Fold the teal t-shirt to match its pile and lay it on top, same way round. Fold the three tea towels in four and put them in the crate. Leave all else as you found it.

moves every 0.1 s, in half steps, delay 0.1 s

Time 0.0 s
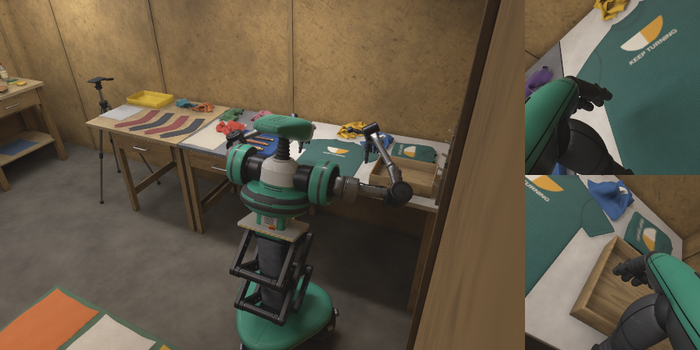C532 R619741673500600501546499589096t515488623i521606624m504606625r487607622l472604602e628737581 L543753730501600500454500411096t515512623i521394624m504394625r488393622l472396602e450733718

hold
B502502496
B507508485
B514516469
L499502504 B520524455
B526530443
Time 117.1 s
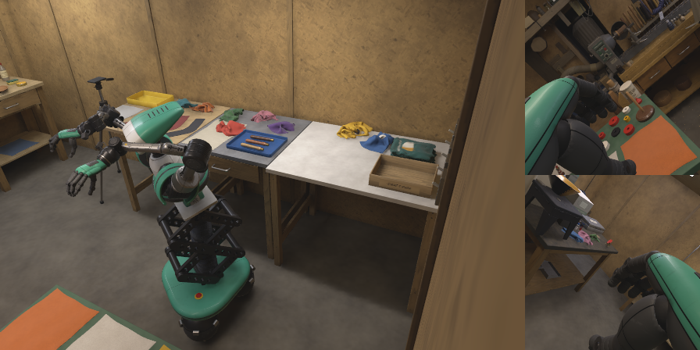C532 R260697628451587492414450486062t515508624i521586626m504586625r487586622l472588609e279690711 L320697548470587460552550569062t515492625i521415625m504414625r487414621l473412609e435671571

B500500574
B500500570
B500500566
B500500561
B500500555
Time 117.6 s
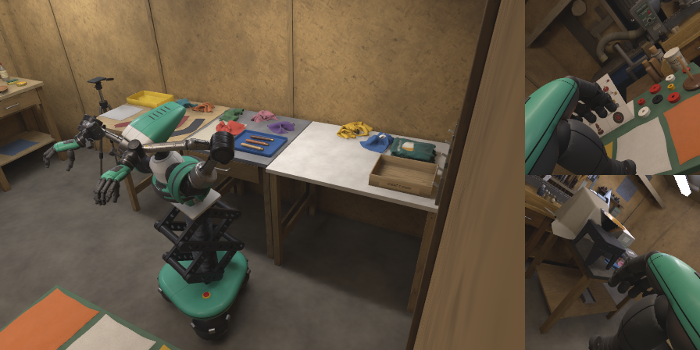C532 R272697597454587480421450465062t515508624i521586626m504586625r487586622l472588609e270690684 L350697535481587454533550580062t515492625i521415625m504414625r487414621l473412609e455671586

B500500549
B500500543
B500500537
B500500530
B500500523
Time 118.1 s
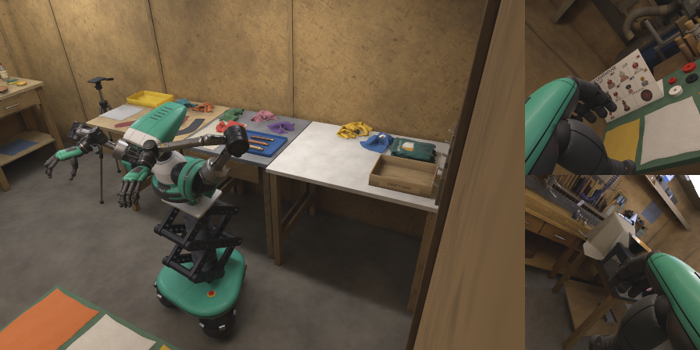C532 R283697580458587473427450453062t515508624i521586626m504586625r487586622l472588609e267690666 L370697530488587451520550584062t515492625i521415625m504414625r487414621l473412609e465671596

B500500516
B500500509
hold
hold
hold
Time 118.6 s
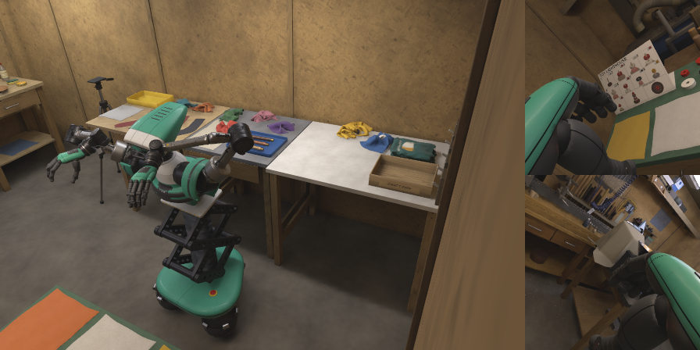C532 R286697576459587471429450450062t515508624i521586626m504586625r487586622l472588609e267690662 L375696530490587451516550585062t515492625i521415625m504414625r487414621l473412609e467671599

B501501500
B505503501
B511506502
B518510504
B524513505
B529516506
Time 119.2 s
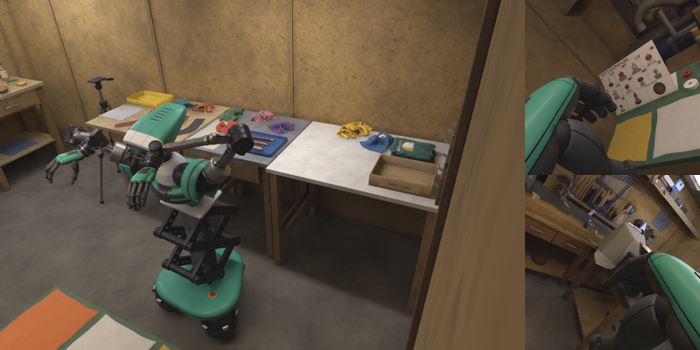C532 R286696570460587471429450450062t515508624i521586626m504586625r487586622l472588609e266690654 L376696524491586450516550585062t515492625i521415625m504414625r487414621l473412609e467671592

B533519507
B537522508
B540523509
B542524509
B543525509
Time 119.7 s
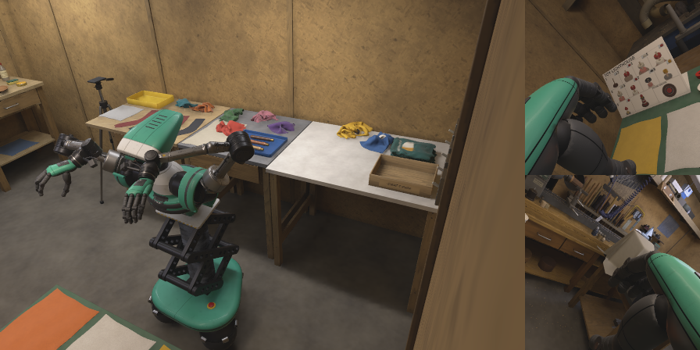C532 R288696545460587470431450448062t515508624i521586626m504586625r487586622l472588609e265690628 L379696503492587450513550585062t515492625i521415625m504414625r487414621l473412609e468671573

B543525509
B542524509
B540522509
B536521508
B532519507
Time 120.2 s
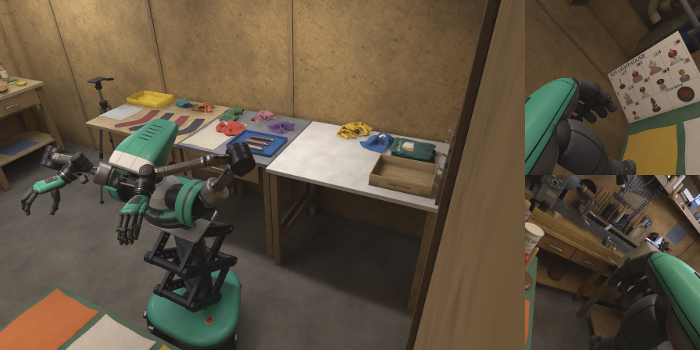C532 R290697518461587469433450446062t515508624i521586626m504586625r487586622l472588609e265690601 L382697478494587450511550586062t515492625i521415625m504414625r487414621l473412609e469671551

B527516506
B522512505
B516509504
B510505502
hold
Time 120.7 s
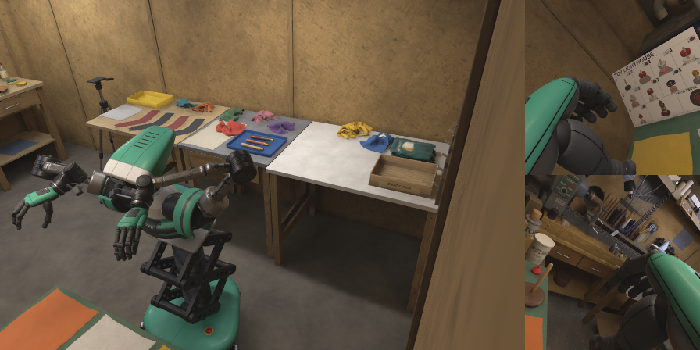C532 R292697502462587468433450444062t515508624i521586626m504586625r487586622l472588609e266690587 L385697464495587450509550586062t515492625i521415625m504414625r487414621l473412609e470671541

hold
hold
hold
hold
hold
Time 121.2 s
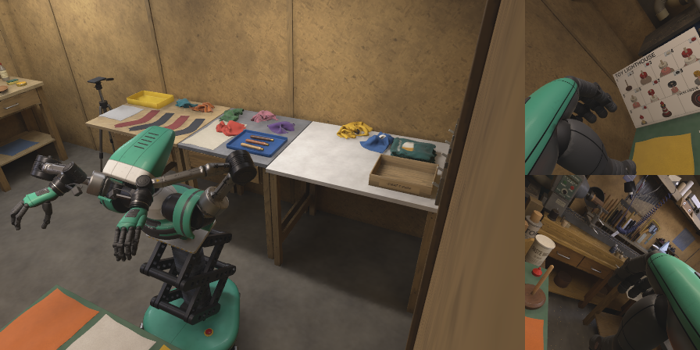C532 R292696502462587468433450444062t515508624i521586626m504586625r487586622l472588609e266690587 L385696464495587450509550586062t515492625i521415625m504414625r487414621l473412609e470671541

hold
hold
R494514500503496497500t500506500i500496500m500496500r500496500l500496500
R486530500506490494500m500495500r500495500l500495500
R475550497511482491500t500506500i500496500
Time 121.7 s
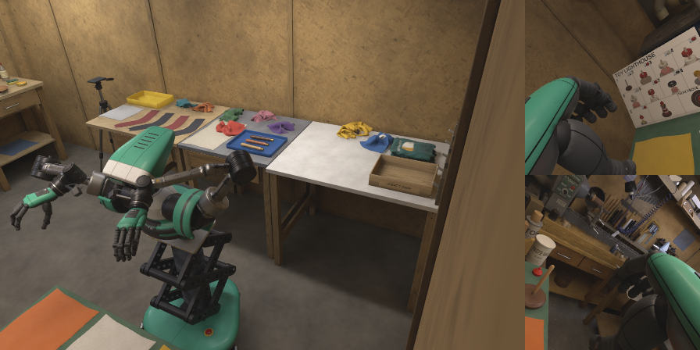C532 R292698502463588468434452442058t515510624i521584626m504584625r487585622l472585609e264692588 L385696464495587450509550586062t515492625i521415625m504414625r487414621l473412609e470671541

R467562499514478489500t500504500i500495500m500495500r500495500l500496500
R465570499516476484500t500504500i500498500m500499500
R465570499516476484500t500513498i500493499m500497499
R466570497516476484500t500502500i500498500m500499500e480548542
R466572497516476487500t500509499i500493499m500496500e486540542
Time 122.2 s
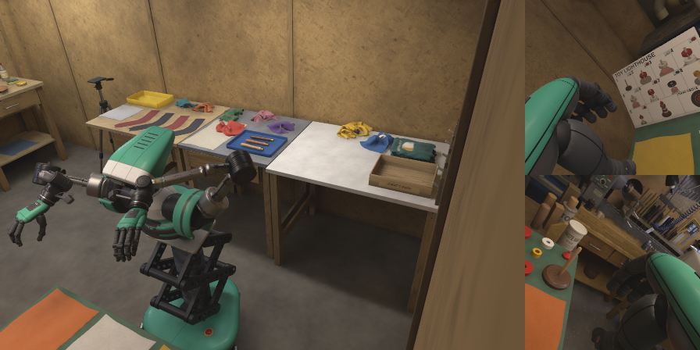C532 R284715502479594475443467425041t515521624i521577625m504579624r487579622l472580609e257705598 L385696464495587450509550586062t515492625i521415625m504414625r487414621l473412609e470671541

R466570497516476487500t500494501i500502500m500500501
R466572497516476487500i500502500
R466572497516476484500
R465572496516476484500
R465570496514476486500
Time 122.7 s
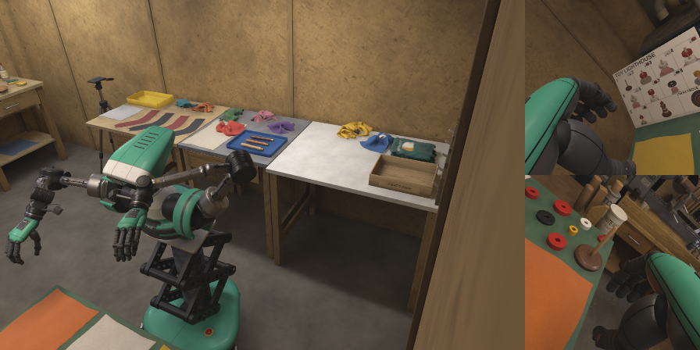C532 R276734501495599487457486411046t515517624i521577625m504578625r487579622l472580609e255715605 L385697464495587450509550586062t515492625i521415625m504414625r487414621l473412609e470671541

R466568497514476486500t500499500
R472558497511480489500
R480542497508486491500
R490522499
R497506500501498499500
